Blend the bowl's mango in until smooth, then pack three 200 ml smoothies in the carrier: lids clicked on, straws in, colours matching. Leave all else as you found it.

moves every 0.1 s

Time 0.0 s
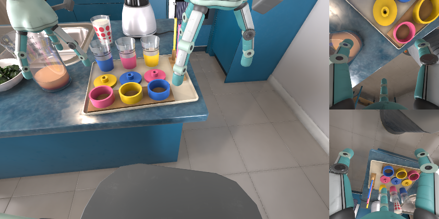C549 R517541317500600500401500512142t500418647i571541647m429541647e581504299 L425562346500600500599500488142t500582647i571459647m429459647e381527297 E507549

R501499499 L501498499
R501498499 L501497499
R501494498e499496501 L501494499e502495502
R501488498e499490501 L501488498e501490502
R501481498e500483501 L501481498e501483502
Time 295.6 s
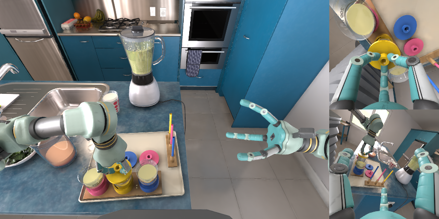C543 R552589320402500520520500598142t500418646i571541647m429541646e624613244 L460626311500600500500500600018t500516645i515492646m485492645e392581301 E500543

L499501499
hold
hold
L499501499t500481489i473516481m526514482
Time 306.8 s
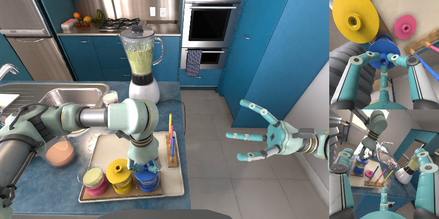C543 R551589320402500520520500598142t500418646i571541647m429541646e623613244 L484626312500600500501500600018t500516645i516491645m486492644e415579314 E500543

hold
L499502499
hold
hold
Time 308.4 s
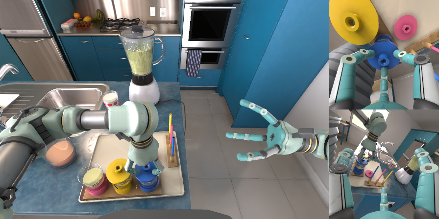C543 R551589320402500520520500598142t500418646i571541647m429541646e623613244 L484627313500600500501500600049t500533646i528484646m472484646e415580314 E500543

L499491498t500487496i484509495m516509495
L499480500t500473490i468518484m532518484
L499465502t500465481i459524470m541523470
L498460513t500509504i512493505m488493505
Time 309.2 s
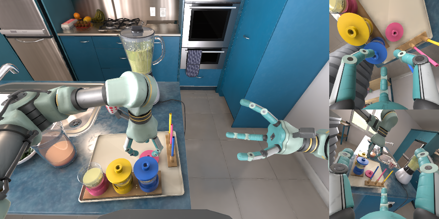C543 R551589320402500520520500598142t500418646i571541647m429541646e623613244 L483614325500600500501500600053t500534648i530482648m470482648e415570317 E500543

L495538547t500497499i497502499
L496559528m502502499
L497573513
L498571503e509566477
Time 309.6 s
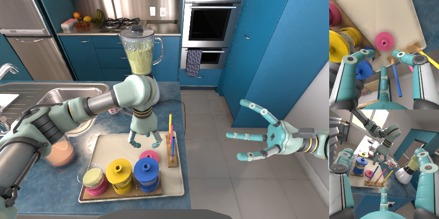C543 R551589320402500520520500598142t500418646i571541647m429541646e623613243 L482628337500600499501501600047t500531647i528484647m473484647e417583313 E500543

L498558499
L499539498
L499521498
hold
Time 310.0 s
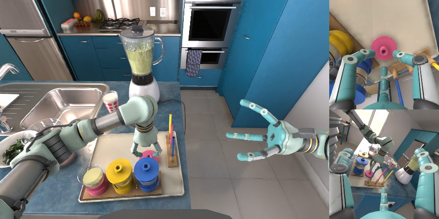C543 R551589320402500520520500598142t500418646i571541647m429541646e623613244 L482643338500600500501500600047t500531647i528484647m473484647e419597308 E500543

hold
L499500499
hold
hold
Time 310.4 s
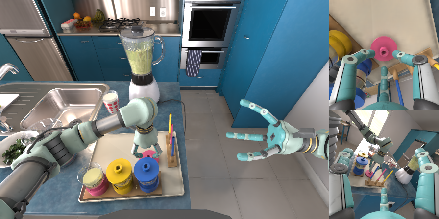C543 R551589320402500520520500598142t500418646i571541647m429541646e623613244 L482644337500600500501500600047t500531647i528484647m473484647e419598308 E500543

L499505499
L499512499
L499521498500499500500
L498525498
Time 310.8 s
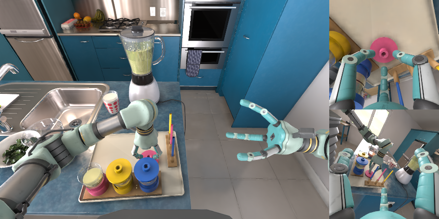C543 R551589320402500520520500598142t500418646i571541647m429541646e623613244 L482647338500600500501500600047t500531647i528484647m473484647e419600307 E500543

L498523498
L499517499
L499510499
hold
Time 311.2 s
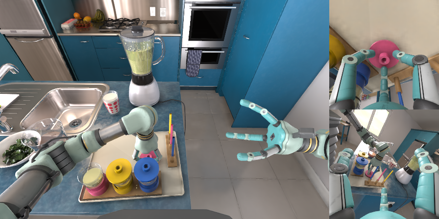C543 R551589320402500520520500598142t500418646i571541647m429541646e623613244 L482654337500600500500500600047t500531647i528484647m473484647e420605304 E500543

hold
hold
hold
Lt500492500i492505500m507504500
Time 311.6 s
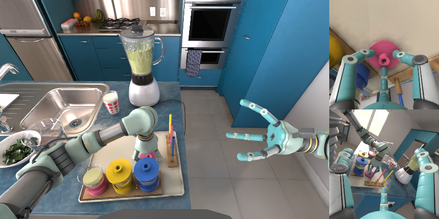C543 R551589320402500520520500598142t500418646i571541647m429541646e623613244 L482654337500600500500500600047t500531647i528484647m473484647e420605304 E500543

Lt500488500i489506500m510506500
Lt500488500i489506500m511506500
Lt500489500i490506500m511506500
Lt500493497i490506495m509505496
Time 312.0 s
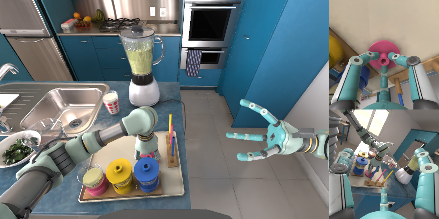C543 R551589320402500520520500598142t500418646i571541647m429541646e623613244 L482654337500600500500500600022t500518647i517490647m483490647e420605304 E500543

Lt500486493i481511489m518511489
Lt500479487i472516479m527516480
Lt500478488
L499496499t500478488i472516480
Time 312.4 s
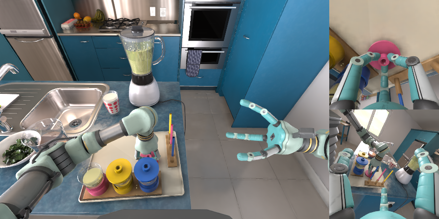C543 R551589320402500520520500598142t500418646i571541647m429541646e623613244 L482654337500600500500500600018t500516646i515491646m484493645e420605304 E500543

L499490499m527514481
L499479499t500478487i472517479m528514480e500489507
L499465499m529514480
L499453499i471518478
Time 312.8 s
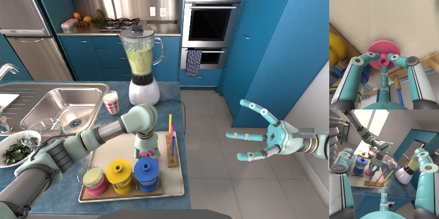C543 R551589320402500520520500598142t500418646i571541647m429541646e623613244 L482651337500600500500500600018t500516645i515491646m484493645e420603305 E500543

L499444499t500477486i470518477m530514479
L499440499
L499438498
L496440496e493451517
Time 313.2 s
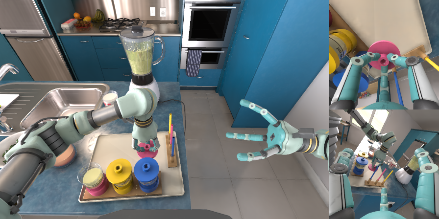C543 R551589320402500520520500598142t500418646i571541647m429541646e623613244 L482635338500600501500499600018t500516645i515491646m485492645e417588312 E500543

L489445492
L475457484
L457471474
L442484465
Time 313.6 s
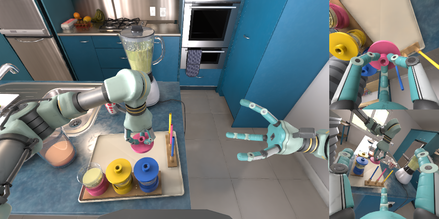C543 R551589320402499520520500598142t500418646i571541647m429541646e623613244 L476618334500600501500499600018t500516645i515491646m485492645e410575313 E500543

L432493459t500478487i470519477e435495466
L427497456e431499457
L426499454e431501449
L428499455e434499444
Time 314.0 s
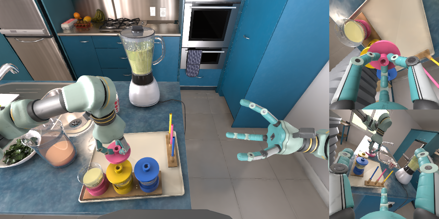C543 R551589320402500520520500598142t500418646i571541647m429541646e624613244 L456617322500600501500499600018t500516645i515491646m485492645e390574302 E500543

L431500456m531513479e439498440
L443504464
L462511476
L480513487
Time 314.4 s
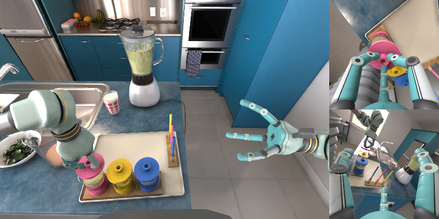C543 R552589320402500520520500598142t500418646i571541647m429541646e624613244 L439618311500600501500499600018t500516645i515491646m485491645e374574285 E500543

L493510495
hold
hold
hold
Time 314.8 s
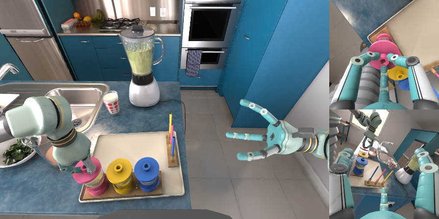C543 R552589321402500520520500598142t500418646i571541647m429541646e624613244 L436621309500600500500500600018t500516645i515491646m485491645e372576282 E500543

hold
L500500498
L500501499
L501505499
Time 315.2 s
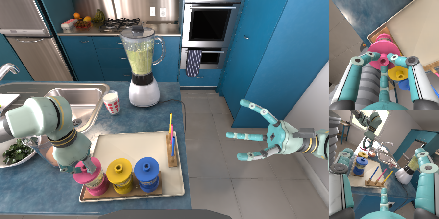C543 R552589320402500520520500598142t500418646i571541647m429541646e624613244 L436621309500600500500500600018t500516645i515491646m485491645e372576282 E500543

L502508499
L502512498
L501515498
L500516498
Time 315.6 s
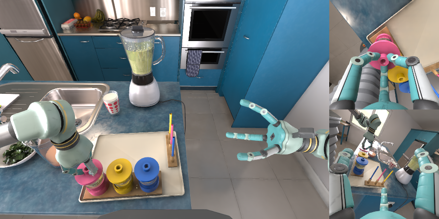C543 R552589321402500520520500598142t500418646i571541647m429541646e624613244 L436625309500600500500500600018t500516645i515491646m485491645e373579282 E500543

L500516499
L500515499
L500516498
L500517498t500477486i469517477m529517478
